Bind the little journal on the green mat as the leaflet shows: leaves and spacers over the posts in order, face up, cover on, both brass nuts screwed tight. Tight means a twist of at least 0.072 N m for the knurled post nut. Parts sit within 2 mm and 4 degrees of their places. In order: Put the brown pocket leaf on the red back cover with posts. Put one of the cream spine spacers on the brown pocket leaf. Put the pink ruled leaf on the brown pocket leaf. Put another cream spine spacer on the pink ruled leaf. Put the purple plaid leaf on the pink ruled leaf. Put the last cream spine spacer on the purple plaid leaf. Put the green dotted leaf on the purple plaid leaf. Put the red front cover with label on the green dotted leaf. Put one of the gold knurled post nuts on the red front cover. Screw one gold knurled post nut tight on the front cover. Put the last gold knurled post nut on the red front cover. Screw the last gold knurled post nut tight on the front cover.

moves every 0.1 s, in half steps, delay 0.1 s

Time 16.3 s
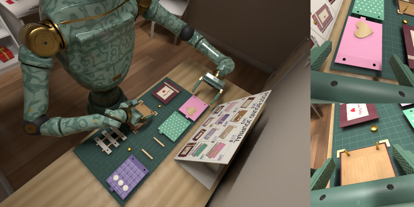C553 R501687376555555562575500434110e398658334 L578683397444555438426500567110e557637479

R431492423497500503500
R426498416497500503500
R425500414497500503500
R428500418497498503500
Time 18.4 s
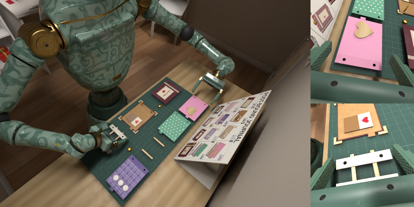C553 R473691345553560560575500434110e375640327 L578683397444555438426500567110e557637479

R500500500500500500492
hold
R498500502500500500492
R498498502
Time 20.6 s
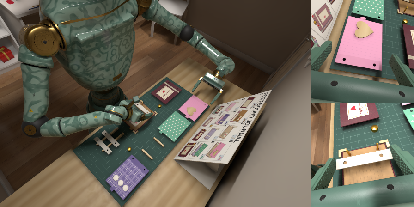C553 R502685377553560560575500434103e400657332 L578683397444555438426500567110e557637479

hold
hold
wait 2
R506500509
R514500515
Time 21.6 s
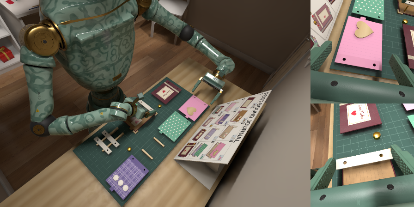C553 R506686382553561560575500434103e406660334 L578683397444555438426500567110e557638479

R498514500 L493528495
R498516500 L495526497
R500518500 L498524498
R500518500 L498520498
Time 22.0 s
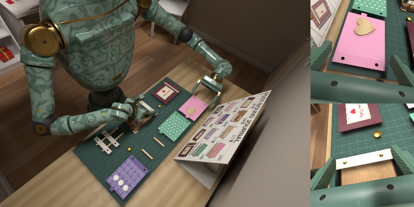C553 R506689383553560560575500434103e406661336 L577688396444554437425500566110e556640478

R500512500 L500512500
hold
hold
R500500502500500500510 L498498500500500500492
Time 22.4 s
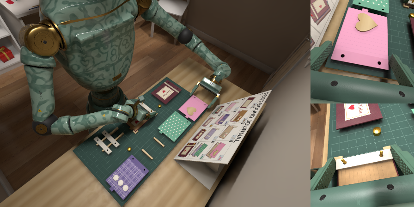C553 R506692383553560560575500434103e406661336 L577691396444554437425500566110e556641476

hold
L500500500500500500492
hold
hold
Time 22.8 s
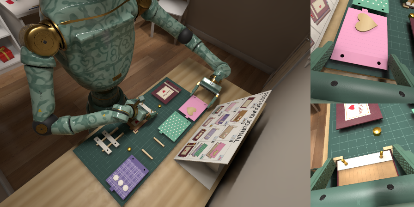C553 R507692383552560560575500434110e406661336 L577691396444554437425500566104e556641476

hold
R498482500 L498482500
R495466497 L494464501
R483460481 L476454495
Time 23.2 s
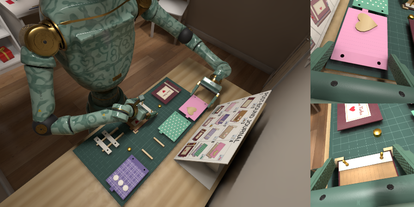C553 R506689383553560560575500434110e406661336 L577689396444554437425500566104e556640477

R467466462 L450460489
R448480442e443472476 L422476481
R437492428 L400492475
R431498423 L391500473e471534527
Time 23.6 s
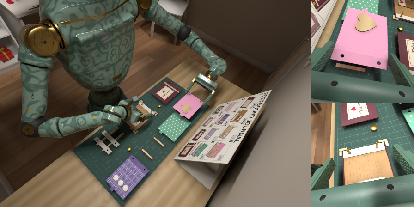C553 R498684374553560560575500434110e400656331 L565683393445555437425500566104e555641485

R431500421 L391502473500502500500e471534519
R431502421 L391500471
R431502419 L389500472
R431500419498500500500 L391502473
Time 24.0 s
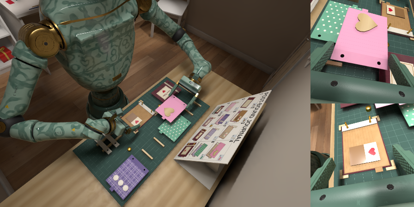C553 R484683357553560560575500434110e384647327 L542683387445555437425500566104e549647489

R431500421 L391502473
R434500427 L391502473
R442500433 L391502473
R456500449 L398504474
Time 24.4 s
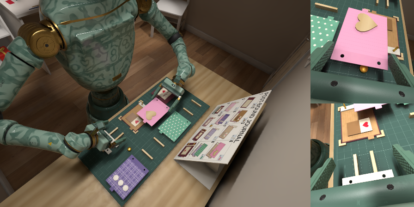C553 R470683341553560559575500433110e372635325 L519683381444555437425500567104e544653488

R470500466 L406508476e466534475
R486500485 L429508483
L452506488
L478504495
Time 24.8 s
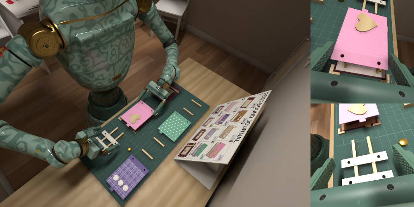C553 R464683335553560560575500433110e369630324 L501684377444554437425500566104e538660483

R500500500
hold
hold
L504500507500498500500
R500502502 L509500514
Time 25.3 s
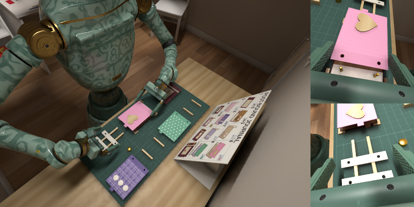C553 R464683334553560560575500433110e369630324 L500685376444554437425500567104e537661482

R504510507 L513500520
R507518513 L512502518500498500500
R507524513 L508508510
R505524511 L503514503
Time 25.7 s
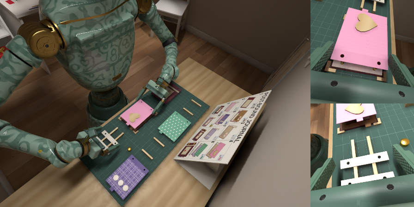C553 R465685336553560560575500433110e369632325 L502685379445555437424500565104e537660486

R501522506 L500520500
R500518502 L498524500
R500512500 L498516502
hold
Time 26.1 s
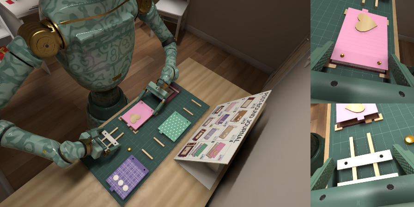C553 R466690337553560560575500434110e371635326 L502689380445554436424500565104e536660487

hold
R500498500500500500492 L500500500500500500510
hold
hold
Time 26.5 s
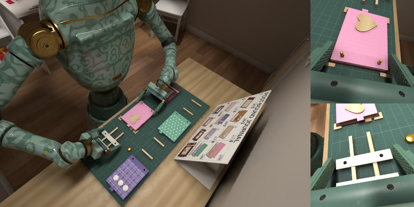C553 R466691337553560560575500434109e371635326 L502690380445555436424500565110e536660487

R498500502500500500492
hold
hold
R500498500
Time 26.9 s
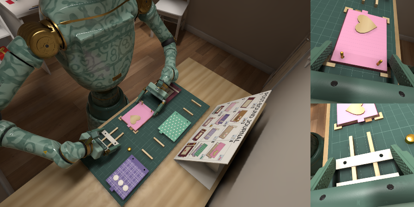C553 R466691337553560560575500434103e371635326 L502690380445554436424500565110e536660487

hold
hold
R500500500
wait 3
R500482502 L500484500
R503466505 L504470499
R520464524 L521464495
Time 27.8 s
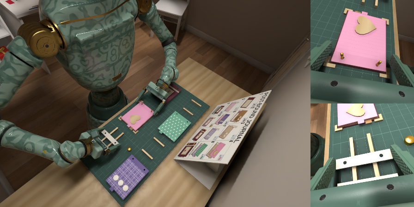C553 R466688337553560560575500433103e370635325 L503688380445554436424500565110e536660487

R539472546 L545468490
R558484567 L572480482
R569492577 L587492476500502500500
R571498580502500498500 L593496475
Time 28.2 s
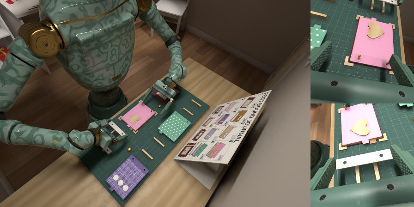C553 R475684348553560560575500434103e374637325 L514683377445555437424500565110e541657485

R569498581e561560515 L595496476
R569498579e566558518 L595498476500500500500
R569500579500500500500e572552521 L595498474
R566504575 L589498476
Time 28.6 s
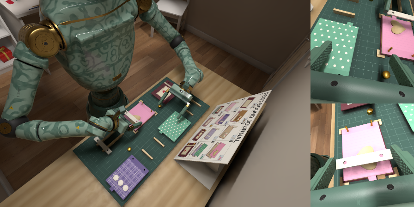C553 R490684365553560560575500434103e387649327 L534683372444554437425500566110e547652477

R559506569 L580498480
R544506551 L559500487
R528504533 L539498491
R512504516 L517498494
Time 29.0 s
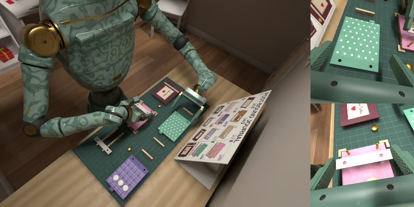C553 R502685377552560560575500434103e400657332 L549683368444554437425500566110e551647469

R503502505
hold
L500500502500500500500
hold
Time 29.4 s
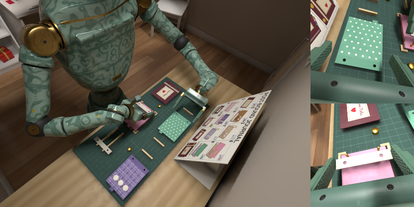C553 R503686379553560560575500434103e403658333 L550683367445555437425500566110e551646467

hold
R506500509
R512500518
R517500521
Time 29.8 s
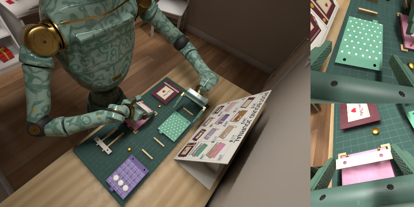C553 R504686380553560560575500434103e403658333 L550683367444555437425500566110e551646467

R517502519
R511508512
R503512505
R498518502
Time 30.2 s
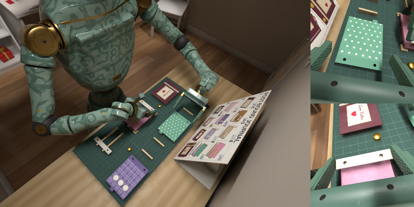C553 R507687383553560560575500434103e407660335 L550683367444555437425500566110e551646467

R498522500500500500510
hold
R500504500
hold
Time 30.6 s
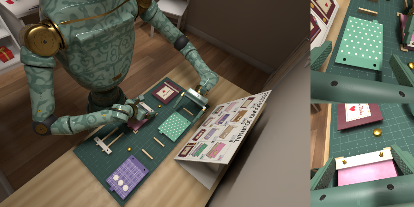C553 R506691383552560560575500434103e406661336 L550683367444555437425500566110e551646467

hold
hold
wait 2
R500482500
R499464494
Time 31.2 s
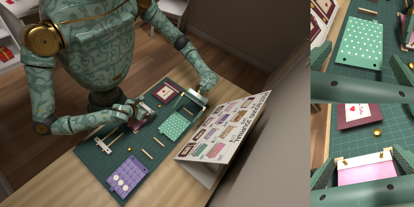C553 R506691383552560560575500434110e406661336 L550683367444555437425500566110e551646467

R494464464
R487476433502500498500
R483488407
R482496395e473472473
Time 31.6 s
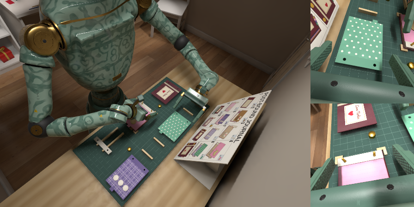C553 R505684376553560560575500434110e405657331 L550683367444555437425500566110e551646467

R483498389502500500500e478474476
R484500391503500497500
R484500391
R483500389
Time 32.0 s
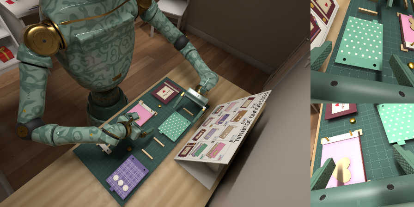C553 R502684353554558561575500434110e400651326 L550683367444555437425500566110e551647467

R483500389
R484500391502500500500
R484500391502500498500
R484500391
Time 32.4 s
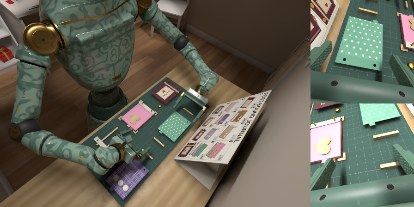C553 R498683330554556562575500434110e400645321 L550683367445555437425500566110e551646467

R482502395
R485502405502500500500
R490502428
R493502452
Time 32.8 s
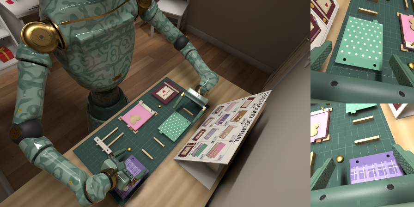C553 R494683307555555563575500434110e407640317 L550683367445555437425500566110e551647467

R497502478
hold
hold
hold
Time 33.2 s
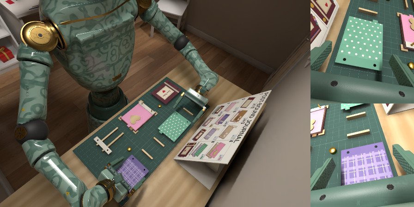C553 R493683301555554563575500434110e412638316 L550683367444555437425500566110e551646467

hold
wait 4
R504508507
R507518515500502500500
R508522517
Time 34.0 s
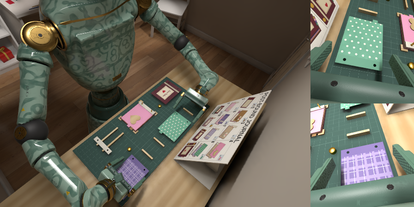C553 R494684301555555563575500434110e412638316 L550683367444555437425500566110e551646467

R505520513
R504520507
R500520502
R500512500
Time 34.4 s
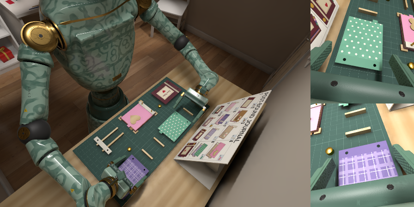C553 R495689304556555562574500433110e413640317 L550683367444555437425500566110e551647467

hold
hold
R498498500500500500492
hold
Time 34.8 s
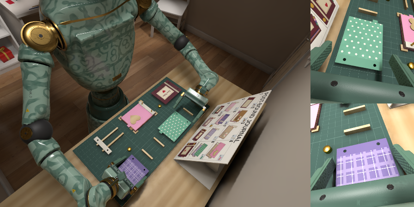C553 R495690304556555562574500433110e413641318 L550683367444555437425500566110e551646467

hold
R500498500500500500492
hold
hold
hold
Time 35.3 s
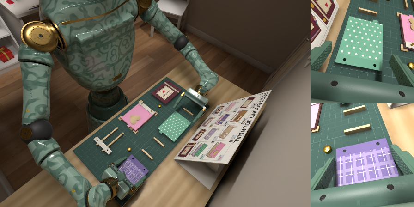C553 R495690304556555563574500433103e413641318 L550683367444555437425500566110e551646467

hold
R498482502
R500466510
R500466537
R502474571
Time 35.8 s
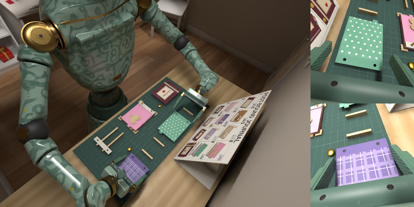C553 R495686305556555562574500433103e411640317 L550683367444555437425500566110e551646467

R501484594e445526521
R501492604
R504498610502498498500
R504498610
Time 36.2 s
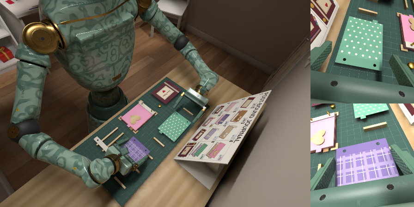C553 R496684325556555562574500433103e401644320 L550683367444555437425500566110e551646467

R502498610
R502498610
R504498610
R504498610
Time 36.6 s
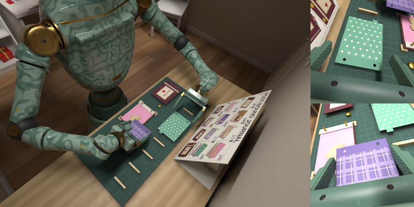C553 R497684348555555563575500434103e395649325 L550683367444555437425500566110e551646467

R503502604
R503506594
R502506571
R500504547
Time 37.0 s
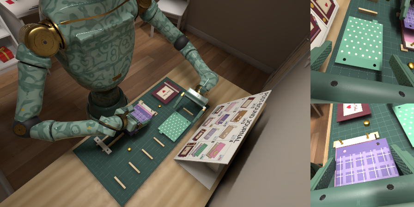C553 R498685369555555563575500434103e395654330 L550683367444555437425500566110e551646467

R499502525
hold
hold
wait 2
R506500509
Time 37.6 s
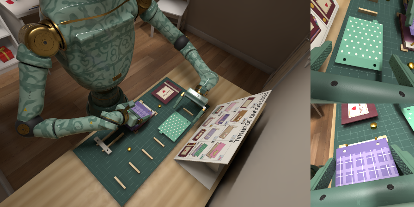C553 R498686374555555563575500434103e396656332 L550683367444555437425500566110e551646467

R514500517
R519502522e520518514
R517504521
R509508514
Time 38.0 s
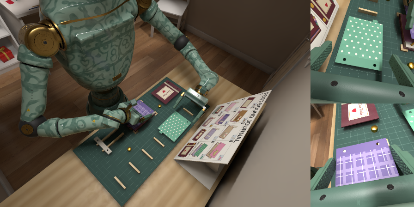C553 R501686376555555563575500434103e398658333 L550683367444555437425500566110e551646467

R503510503500502500500
R500516500
R500516500500500500510
R500510502
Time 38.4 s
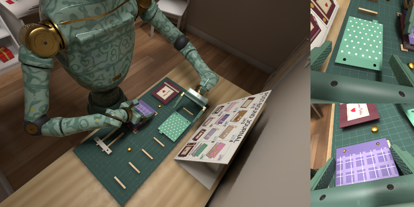C553 R502689378556555563575500434103e399660335 L550683367444555437425500566110e551646467

R498504500
hold
hold
hold
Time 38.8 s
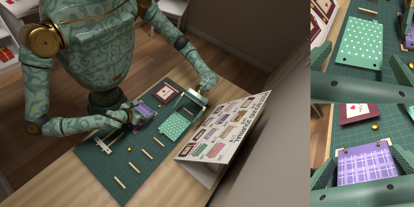C553 R502690378555555563575500434110e399660335 L550683367444555437425500566110e551646467

R500482500
R495468495
R475468473
R454478449
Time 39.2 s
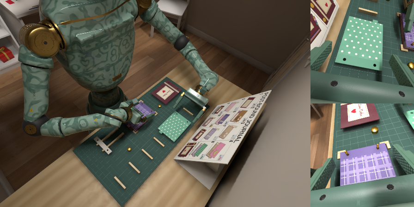C553 R501686377555555563575500434110e399659334 L550683367444555437425500566110e551646467

R437488430498500502500
R431496423497500503500
R431500419
R431500419498498500500
